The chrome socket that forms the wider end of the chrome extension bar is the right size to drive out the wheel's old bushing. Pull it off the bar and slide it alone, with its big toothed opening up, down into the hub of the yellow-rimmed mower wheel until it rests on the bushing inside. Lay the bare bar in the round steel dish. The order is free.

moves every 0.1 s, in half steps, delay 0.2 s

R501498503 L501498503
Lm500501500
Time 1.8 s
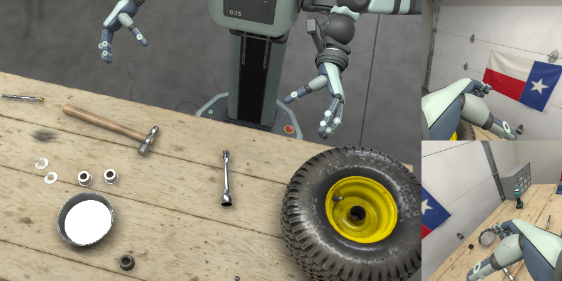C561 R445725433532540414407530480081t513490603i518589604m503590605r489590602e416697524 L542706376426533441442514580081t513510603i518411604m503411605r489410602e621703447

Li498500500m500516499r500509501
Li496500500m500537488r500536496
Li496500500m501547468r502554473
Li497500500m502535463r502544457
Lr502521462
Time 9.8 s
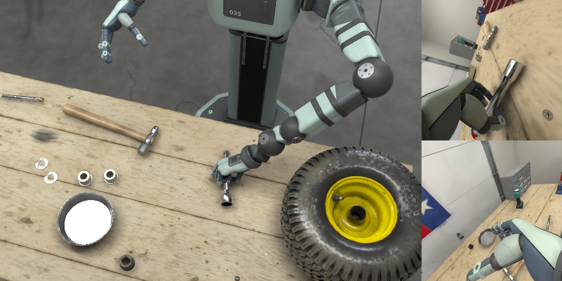C561 R445725433532540414407530480081t513490603i518589604m503590605r489590602e416697524 L504820391486594469599513498009t514477591i515448592m505464563r491466556e590737419

Lt500500499i500501500
Lt501493497i502507496m500500498r500500499
Lt502486493i503513491m500500497r500500497
Lt502481490i504517488
Lm500500497
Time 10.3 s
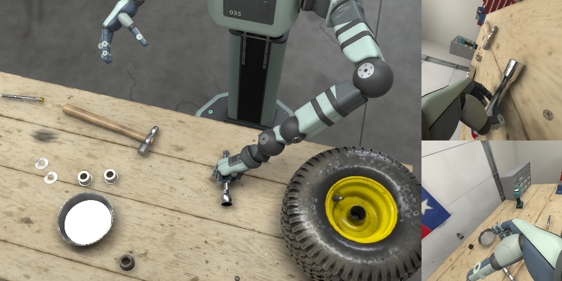C561 R445725433532540414407530480081t513490603i518589604m503590605r489590602e416697524 L504820391486594469599513498005t515475590i516451591m505464562r491466555e590737419

Lt502481490i504518488m500500497r500500498
Lr500500498
Lm500500497r500500498
Lr500500498
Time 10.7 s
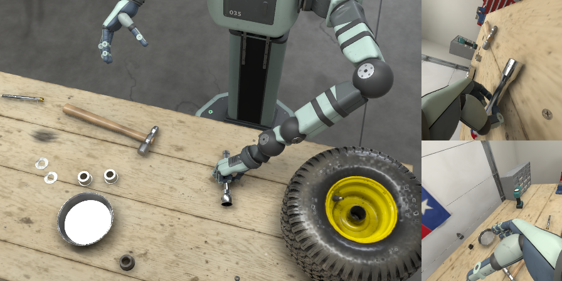C561 R445725433532540414407530480081t513490603i518589604m503590605r489590602e416697524 L504820391486594469599513498003t515473590i515451592m505463557r491466551e590737419

hold
Lm500500498r500499498
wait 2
R506496496496492498500t500503501i500497501m500497500r500497500 L503468503498502504500t502482490m500499499r500499498
R513492490494486498500t500507501i500493501m500493500r500493500 L504436506495506507500
R517490486490480498500t500510501i500490501m500490500r500490500e476534494 L503406508487510510500
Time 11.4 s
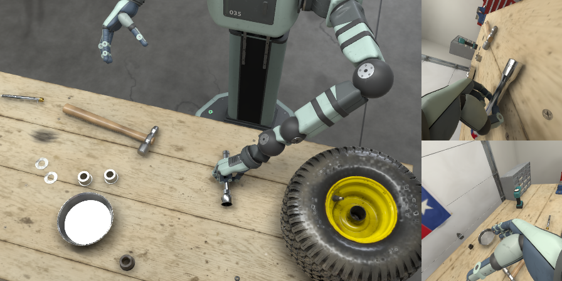C561 R446725433532540414407530479081t513490603i518589604m503590605r489590602e416697524 L504820391486594470599514498003t515473590i515451592m505463554r491465549e590737419

R523488482488474497500t500506500i500495500m500495500r500495500e469548487 L503388512481514514500
R525488476486470496500t500504500i500497500m500495500r500496500e467556486 L502380516473520521500
R527488472486468496500t500512501i500494501m500496500e468558488 L500390515470526524500
R528492471485466494500t500501500i500499500m500499500r500499500e472560490 L501404513467528527500
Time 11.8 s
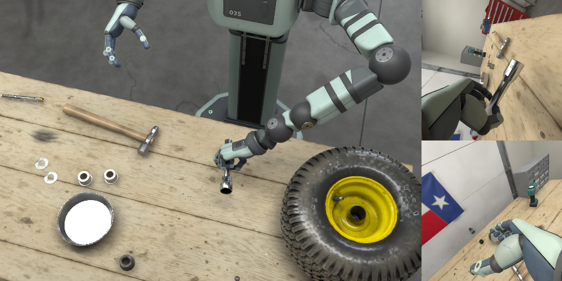C561 R450722428549532419414530459068t513499604i518580605m503581605r490581602e409707523 L504796393472587459596523484004t515473590i515451592m505462553r491464547e601726423

R528496471485466494500t500505500i500498500m500499500r500499500e476556494 L499416513466528529500
R528500471485466496500t500496499i500502499 L497426512466528529500
R529504469485466496500 L497432512466528529500
R529510469485466496500t500496500 L497432512466528529500
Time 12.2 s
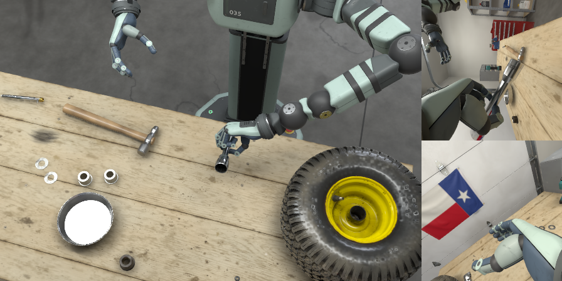C561 R456721422567523429426528439061t513504605i518577606m503578605r490579602e405717522 L503779395450570449586534461004t515473590i515451592m505462553r491464547e609725427

R530516470485466496500 L496434509466528529500
R530524470485466494500 L496434509464528528500
R531534468485466494500 L495436511464528528500e500518496
R532544466485466496500 L496434509466528529500e496518494
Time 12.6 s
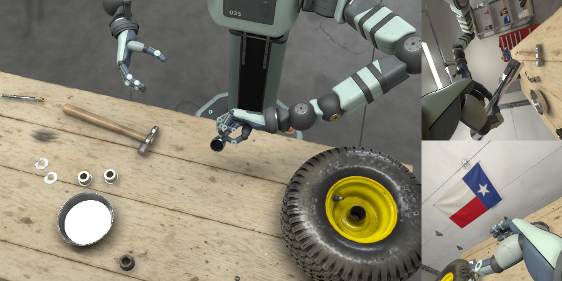C561 R462724415583514447445521420065t513500605i518578605m503578605r490579602e402724520 L501764396426542448567536435004t515473590i515451592m505462553r491464547e613727429

R534552467483466495500 L494434508466528529500
R533558468483466493500 L494434508466530529500
R531556472485468494500 L492436508466530529500
R530550476486472496500 L488436508466528529500
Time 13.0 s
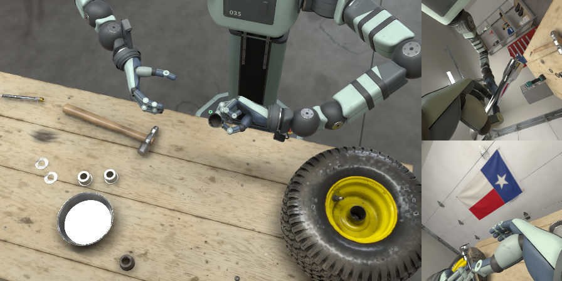C561 R469734408595506468467513406065t513500605i518578605m503578605r490579602e402728512 L499749399410512458544528415004t515473590i515451592m505462553r491464547e612730428

R529542478488476497500 L483440508467526527500
R529534484491478496500 L480450507470524524500
R529526488491480496500 L476460505473520521500
R527514494493484497500 L470476504480516516500
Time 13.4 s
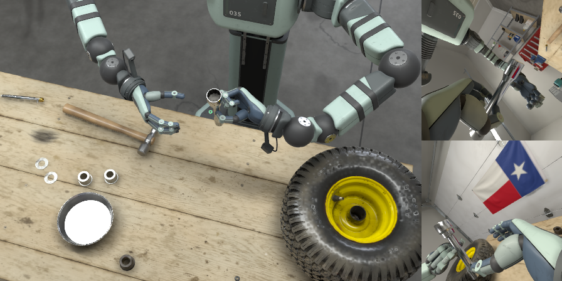C561 R476745402599501490490504401065t513500605i518578605m503578605r490579602e405733496 L495735400403482481518510402004t515473590i515451592m505462553r491464547e602734422

R525504498494488498500 L468488504486512512500
R516500503 L481496505492506508500
R507498503
L502496505
